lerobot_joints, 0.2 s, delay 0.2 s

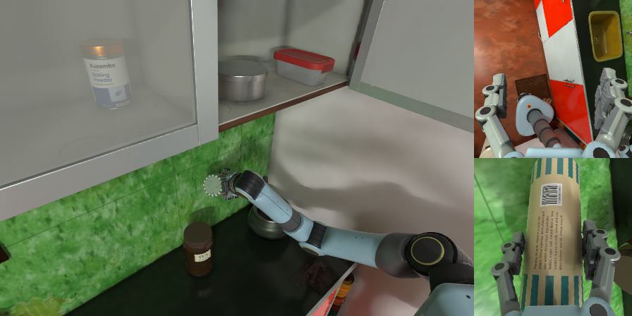R joints 41 36 101 -10 -106 -46, 542 -586 329, 37 -70 -60, -24 56 -80, 72. L joints 40 128 97 128 -87 -138, 310 504 638, 59 0 -81, 48 -80 36, 104. Torso joints 482. Camera 462 150 952, 5 -82 -57, -100 -8 3
{"right_j1.pos": 40.8, "right_j2.pos": 35.8, "right_j3.pos": 100.8, "right_j4.pos": -9.6, "right_j5.pos": -106.2, "right_j6.pos": -45.5, "right_grip.pos": 69, "left_j1.pos": 39.6, "left_j2.pos": 128.1, "left_j3.pos": 96.9, "left_j4.pos": 128.3, "left_j5.pos": -87.4, "left_j6.pos": -137.6, "left_grip.pos": 100, "t1.pos": 482.1}

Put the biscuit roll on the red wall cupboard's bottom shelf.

{"right_j1.pos": 46.1, "right_j2.pos": 25.2, "right_j3.pos": 111.4, "right_j4.pos": -31.7, "right_j5.pos": -108.7, "right_j6.pos": -46.1, "right_grip.pos": 61, "left_j1.pos": 39.7, "left_j2.pos": 128.0, "left_j3.pos": 97.0, "left_j4.pos": 128.3, "left_j5.pos": -87.5, "left_j6.pos": -137.5, "left_grip.pos": 100, "t1.pos": 482.1}
